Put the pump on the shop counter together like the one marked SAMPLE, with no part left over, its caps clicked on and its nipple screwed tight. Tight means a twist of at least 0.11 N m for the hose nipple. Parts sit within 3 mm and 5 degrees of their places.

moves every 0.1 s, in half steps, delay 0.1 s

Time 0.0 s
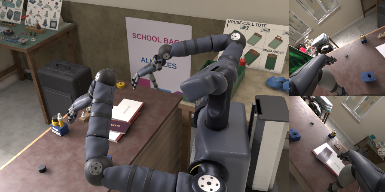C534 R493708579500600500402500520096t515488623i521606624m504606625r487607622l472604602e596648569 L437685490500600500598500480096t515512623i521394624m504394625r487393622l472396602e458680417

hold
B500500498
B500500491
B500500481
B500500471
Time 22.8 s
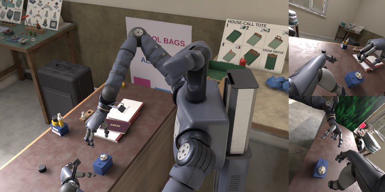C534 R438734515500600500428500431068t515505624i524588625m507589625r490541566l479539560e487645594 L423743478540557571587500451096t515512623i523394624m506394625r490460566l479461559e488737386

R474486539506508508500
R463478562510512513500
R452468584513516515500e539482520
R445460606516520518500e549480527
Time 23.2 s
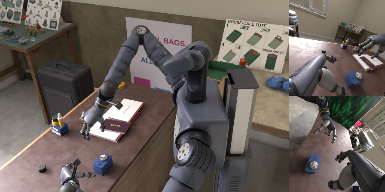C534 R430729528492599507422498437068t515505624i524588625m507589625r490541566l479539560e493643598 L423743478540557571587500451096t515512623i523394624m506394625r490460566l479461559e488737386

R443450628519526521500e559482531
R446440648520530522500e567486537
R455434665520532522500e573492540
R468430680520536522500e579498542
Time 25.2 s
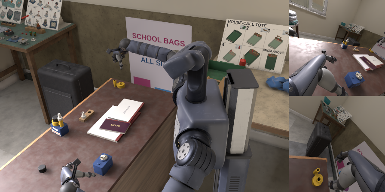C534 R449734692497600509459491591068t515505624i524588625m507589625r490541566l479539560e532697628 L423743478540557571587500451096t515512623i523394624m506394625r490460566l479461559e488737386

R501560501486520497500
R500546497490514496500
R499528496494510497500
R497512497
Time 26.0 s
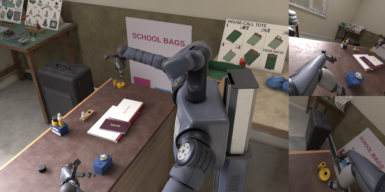C534 R449745691500600500470500595068t515505624i524588625m507589625r490541566l479539560e526703626 L423743478540557571587500451096t515512623i523394624m506394625r490460566l479461559e488737386

R500522497
R500546497
R500566497499500499500
R499570499
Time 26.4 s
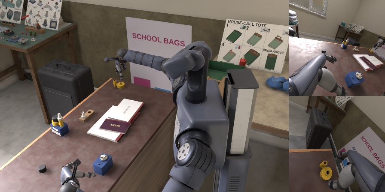C534 R449753691500600500470500595068t515505624i524588625m507589625r490541566l479539560e526706626 L423743478540557571587500451096t515512623i523394624m506394625r490460566l479461559e488737386

R499562499
R501548499t500504500i500496500m500496500
R501538499t500512500i500488500m500488500
R501532499t500512500i500488500m500488500
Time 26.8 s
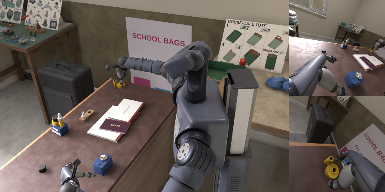C534 R449765691501600500470500595058t515510624i524583625m507584625r490541566l479539560e525710625 L423743478540557571587500451096t515512623i523394624m506394625r490460566l479461559e488737386

R499518499t500511500i500488500m500488500
Rt500508500i500495500m500495500
R500500500t500501500i500499500m500499500
Rt501508499i499496499m500497499r500500498l500501498
Rt502516497i499492499m499493498r500500497l501500497
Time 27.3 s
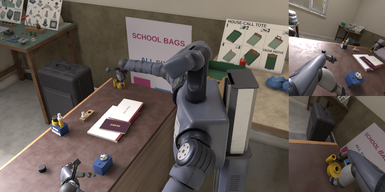C534 R449767690500600500470500595045t515516625i524576626m507576626r490541566l479539560e524711624 L423743478540557571587500451096t515512623i523394624m506394625r490460566l479461559e488737386

Rt502518496i499491498m499492497r500500497l501500497
Rt501520496i499488498m500490497r500500497l501500497
Rr500500497
Rm500490498r500500497l500500498
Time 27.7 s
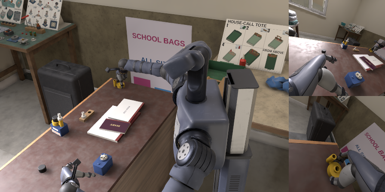C534 R449767691500600500470500595042t515517624i524575625m506575625r490540562l479539556e524711624 L423743478540557571587500451096t515512623i523394624m506394625r490460566l479461559e488737386

Rr500500497l500500498
hold
Rr500501497l500501498
hold
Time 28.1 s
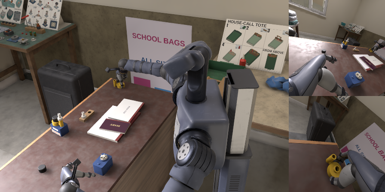C534 R449767691500600500470500595042t515517624i524575625m506574625r490540559l479539553e524711624 L423743478540557571587500451096t515512623i523394624m506394625r490460566l479461559e488737386

hold
Rr500501499l500501499
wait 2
R500468500r499501499l500501499
R500436497
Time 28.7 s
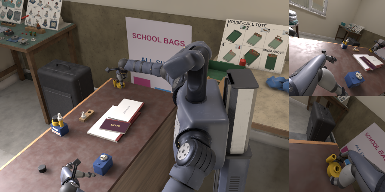C534 R449767690501600500470501595042t515517624i524575625m506574625r490542557l478541551e525710625 L423743478540557571587500451096t515512623i523394624m506394625r490460566l479461559e488737386

R500412483500498500500e523454514
R498410462499496501500
R497428436499488501500
R497456411500478500500
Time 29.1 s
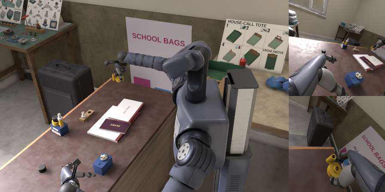C534 R448749685500600500468500595042t515517624i524575625m506574625r490543556l478542551e531700628 L423743478540557571587500451096t515512623i523394624m506394625r490460566l479461559e488737386

R497478394500476500500
R495490390499476499500
R496496388497476500500
R495498390497478500500
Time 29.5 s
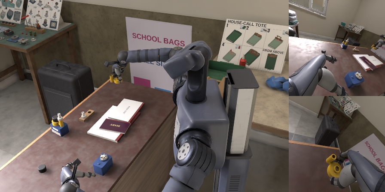C534 R447744664500600501452499588042t515517624i524575625m506574625r490543556l478542551e540684629 L423743478540557571587500451096t515512623i523394624m506394625r490460566l479461559e488737386

R497496391497478500500
R495496390497478500500
R495494390497478500500
R495494390499476499500
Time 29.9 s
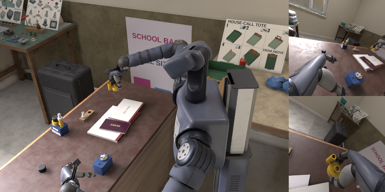C534 R447744640500600500439500579042t515517624i524575625m506574625r490543556l478542551e541679628 L423743478540557571587500451096t515512623i523394624m506394625r490460566l479461559e488737386

R495492393500476500500
R495494393499478501500
R497496391497478500500
R495494393499478499500
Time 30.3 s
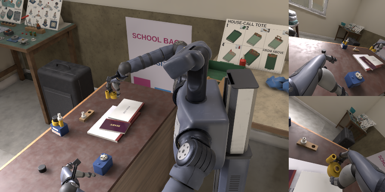C534 R446742617499600500427500568042t515517624i524575625m506574625r490543556l478542551e539684629 L423743478540557571587500451096t515512623i523394624m506394625r490460566l479461559e488737386

R494494391500478500500
R494496391500478500500
R495496393500478500500
R495494393500478500500e437580476
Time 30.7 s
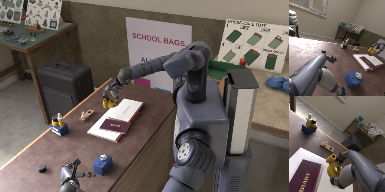C534 R445741594500600500417500555042t515517624i524575625m506574625r490543556l478542551e530705627 L423743478540557571587500451096t515512623i523394624m506394625r490460566l479461559e488737386

R497494391500476500500
R495494390499476499500
R494494391499478499500
R495494393500478500500
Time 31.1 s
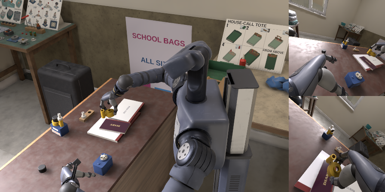C534 R444740571500600500409500541042t515517624i524575625m506574625r490543556l478542551e514719619 L423743478540557571587500451096t515512623i523394624m506394625r490460566l479461559e488737386

R495494393500478500500
R497494391500478500500e418522446
R497494391500478500500e419492455
R495494393499478499500e420470459
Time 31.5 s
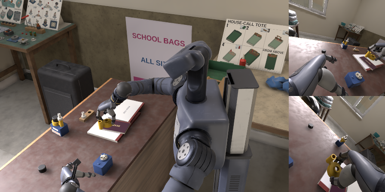C534 R443739548500600500403499525042t515517624i524575625m506574625r490543556l478542551e496724607 L423743478540557571587500451096t515512623i523394624m506394625r490460566l479461559e488737386

R495494393497478500500e421462455
R495494393497478500500e424464449
R497494397500478500500e428466445
R497494402500480500500e438476438
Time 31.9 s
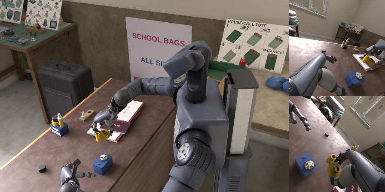C534 R442738525500600500400500509042t515517624i524575625m506574625r490543556l478542551e480716596 L423743478540557571587500451096t515512623i523394624m506394625r490460566l479461559e488737386

R497496422499484501500e456492444
R498496445497488500500
R499498472
R500498492500498500500
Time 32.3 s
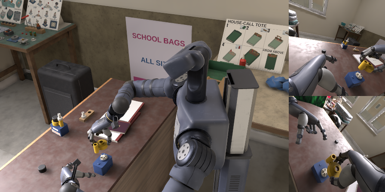C534 R441737510500600500400500499042t515517624i524575625m506574625r490543556l478542551e473715587 L423743478540557571587500451096t515512623i523394624m506394625r490460566l479461559e488737386

hold
hold
R500500500
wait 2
R501530501500498500500
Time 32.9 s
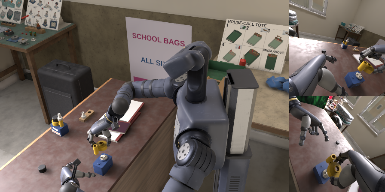C534 R441737510500600500400500498042t515517624i524575625m506574625r490543556l478542551e473715587 L423743478540557571587500451096t515512623i523394624m506394625r490460566l479461559e488737386

R501560501500496500500
R501568501500496500500
R501554501499496501500
R501544501i497488498m501491497r500501500
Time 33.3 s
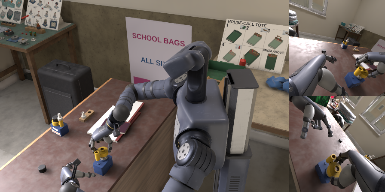C534 R441749510500600500400500495042t515517624i525575625m506574625r490543556l478542551e477721589 L423743478540557571587500451096t515512623i523394624m506394625r490460566l479461559e488737386

R500536500
R500528500
R500520500
R501514501
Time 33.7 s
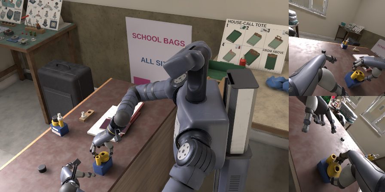C534 R441754510499600499400499495042t515517624i523575626m507574625r490543556l478542551e479724590 L423743478540557571587500451096t515512623i523394624m506394625r490460566l479461559e488737386

hold
hold
R500506500t501515498i499492499m500493499e497494500
R500504500t500505500i500497500m500498500
R500502500t500499500i500501500m500501500
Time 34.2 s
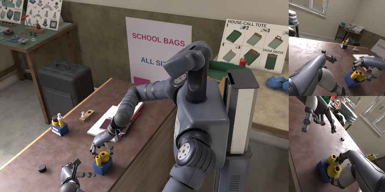C534 R441754510499600500400499495043t515517624i523575626m506574625r490543556l478542551e479723590 L423743478540557571587500451096t515512623i523394624m506394625r490460566l479461559e488737386

R500494500t500498500i500502500m500502500
R500470500t500497500i500503500m500503500
R497442500t500500499i499500500m500500499
R476428499t500496500i500505500m500505500r500499501l500500501
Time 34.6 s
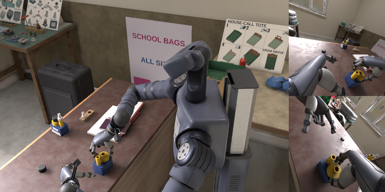C534 R441750510499600500400499495049t514513624i524578626m506577625r490543556l478542551e477721590 L423743478540557571587500451096t515512623i523394624m506394625r490460566l479461559e488737386

R452436498t500497500r500498503l500498504
R425468497501498499500t500495501i500507500m500507501r500497505l501497504
R407502496501496499500t501498500i500503500m500504500r500499506l501499503e484484485
R399520495500496500500m500502500l501500502e485492480
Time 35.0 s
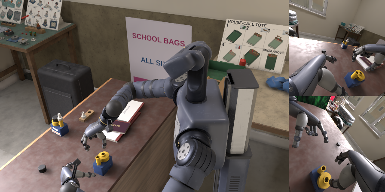C534 R429740510500600500400500494059t514509625i523584626m506583625r490540560l478539554e472715586 L423743478540557571587500451096t515512623i523394624m506394625r490460566l479461559e488737386

R398524496499496501500t500501500i500501500m500499500r500500505l501500505e485496478
R398524496t500505500i500499500m500497500r500500503
R398522496500496503500t500503500i500498500m500498500
R397522495t500504500i500499500m500498500
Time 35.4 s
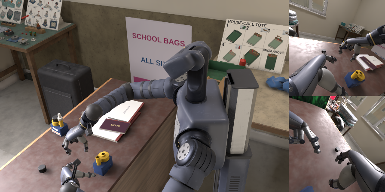C534 R407745509501600500400501492056t515512625i523584626m506582625r490541565l479539559e469714580 L423743478540557571587500451096t515512623i523394624m506394625r490460566l479461559e488737386

R397524495499498501500t500509499i500496499m500495499r500500498l500500498
R398526496499498501500t500502500i500499500m500499500r500499500l500499500
R401528496500496503500t500498500i500498500l500500501
R404528496500496503500l500500501
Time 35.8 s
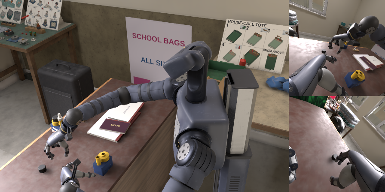C534 R386750508501600500401501489048t515517624i523581625m506579625r490540565l479539559e464713568 L423743478540557571587500451096t515512623i523394624m506394625r490460566l479461559e488737386

R409530496r500500501e479480427
R428524497500498503500
R449518498
R473510499
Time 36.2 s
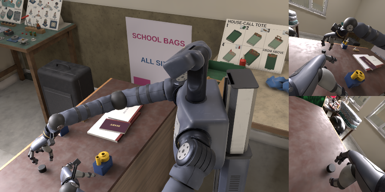C534 R369755507501600500401501487051t515514624i523580625m506580625r490540566l479539559e460709554 L423743478540557571587500451096t515512623i523394624m506394625r490460566l479461559e488737386

hold
hold
hold
hold
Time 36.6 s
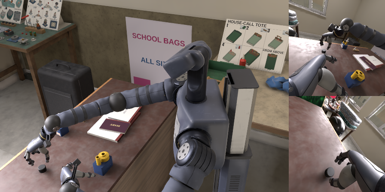C534 R367756507500600500401500487051t515514624i523580625m506580625r490540566l479539559e460709552 L423743478540557571587500451096t515512623i523394624m506394625r490460566l479461559e488737386

hold
hold
hold
R501500499
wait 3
R499524501
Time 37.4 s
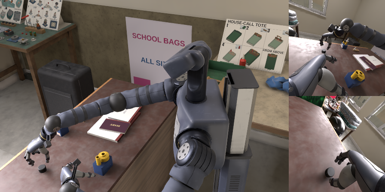C534 R367756507500600500401500487051t515514624i523580625m506580625r490540566l479539559e460709552 L423743478540557571587500451096t515512623i523394624m506394625r490460566l479461559e488737386

R500546503t500504500i500496500m500496500
R501554501t500512500i500488500m500488500
R499542501t500512500i500488500m500488500
R500524500t500511500i500489500m500489500
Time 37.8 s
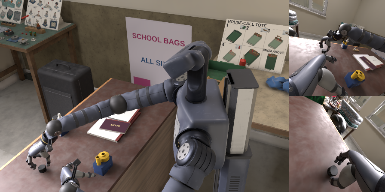C534 R367765507500600500401500487036t515521624i523572626m506572625r490540566l479539559e461713550 L423743478540557571587500451096t515512623i523394624m506394625r490460566l479461559e488737386

Rt500498500m500499500
Rt500505499i500497499m500498499r500500499
Rt501514496i499495498m500495497r500500497l500500497
Rt502521495i499493498m499492497l501500497
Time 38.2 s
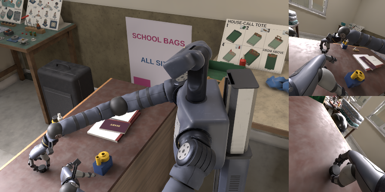C534 R367767507500600500401500487030t515522625i524567626m506568625r490540566l479539559e461713550 L423743478540557571587500451096t515512623i523394624m506394625r490460566l479461559e488737386

Rt502519495i499493498r500500497
Rt502519495i499491497m500491497r500500497l501501498
Rl501501498
R500496500r500500497l500500498
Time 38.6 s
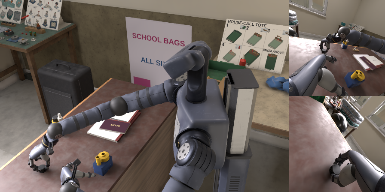C534 R367767507500600500401500487028t515525624i524567625m506568625r490540561l479540555e461714550 L423743478540557571587500451096t515512623i523394624m506394625r490460566l479461559e488737386

R500470500i499491498r500500497l500500498
R503438500
R514414503r500501498l500501498
R533410504e498474551
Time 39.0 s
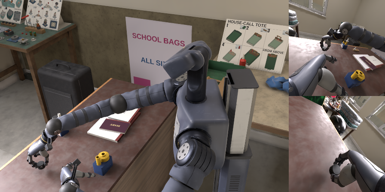C534 R368756507500600500401500487028t515525624i524567625m507569625r490540558l479540553e460710554 L423743478540557571587500451096t515512623i523394624m506394625r490460566l479461559e488737386

R561426503e506484569
R585448504500502497500r500501499l500501499
R601470505500504497500
R605480504500504497500
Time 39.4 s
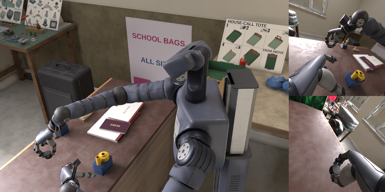C534 R384744508500600500401500489028t515525624i524567625m507569625r490541557l478541552e463709569 L423743478540557571587500451096t515512623i523394624m506394625r490460566l479461559e488737386

R606486505500504497500r499501499
R606486505500504497500e524508553
R606486505e524504550
R606486505501504499500
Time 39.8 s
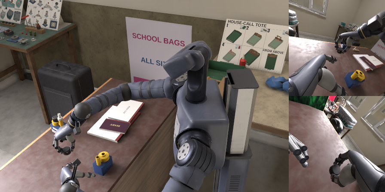C534 R406740509499600500400499491028t515525624i524567625m507569625r490542556l478542551e468712581 L423743478540557571587500451096t515512623i523394624m506394625r490460566l479461559e488737386

R608486504
R608486504500504497500
R603486505
R596488504500502497500e510500515
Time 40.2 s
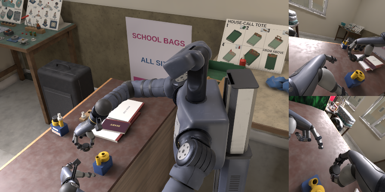C534 R428737510499600500400499494028t515525624i524567625m507569625r490542556l478542551e472714587 L423743478540557571587500451096t515512623i523394624m506394625r490460566l479461559e488737386

R578490503501502499500e504496510
R554492502501502499500
R528498499
R510500498
